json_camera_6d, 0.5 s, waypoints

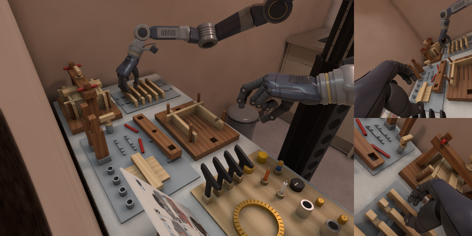R -201 -132 981, 6 77 63, -68 50 -54, 26, tips 15 26 124, 24 67 126, 7 68 125, -10 40 66, -21 39 60. L 184 -19 521, -43 59 68, 80 60 -2, 46, tips 15 -16 124, 24 -78 125, 6 -78 125, -10 -40 66, -22 -39 60. Base. Camera 549, 0 -81 -59
{"right": {"position": [-0.201, -0.132, 0.981], "rotation": [0.733, 0.396, -0.553, -0.677, 0.497, -0.542], "gripper": 0.026, "thumb": [0.015, 0.026, 0.124], "index": [0.024, 0.067, 0.126], "middle": [0.007, 0.068, 0.125], "ring": [-0.010, 0.040, 0.066], "little": [-0.021, 0.039, 0.060]}, "left": {"position": [0.184, -0.019, 0.521], "rotation": [0.421, -0.536, 0.732, 0.799, 0.601, -0.020], "gripper": 0.046, "thumb": [0.015, -0.016, 0.124], "index": [0.024, -0.078, 0.125], "middle": [0.006, -0.078, 0.125], "ring": [-0.010, -0.040, 0.066], "little": [-0.022, -0.039, 0.060]}, "base": [0.000, 0.000, 0.000]}

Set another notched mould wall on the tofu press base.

{"right": {"position": [-0.225, -0.133, 0.998], "rotation": [0.554, 0.497, -0.668, -0.830, 0.396, -0.394], "gripper": 0.026, "thumb": [0.015, 0.026, 0.124], "index": [0.024, 0.068, 0.126], "middle": [0.007, 0.068, 0.125], "ring": [-0.010, 0.040, 0.066], "little": [-0.021, 0.039, 0.060]}, "left": {"position": [0.184, -0.018, 0.521], "rotation": [0.422, -0.535, 0.732, 0.799, 0.601, -0.020], "gripper": 0.047, "thumb": [0.015, -0.017, 0.124], "index": [0.024, -0.077, 0.126], "middle": [0.006, -0.077, 0.125], "ring": [-0.010, -0.040, 0.065], "little": [-0.021, -0.039, 0.059]}, "base": [0.000, 0.000, 0.000]}
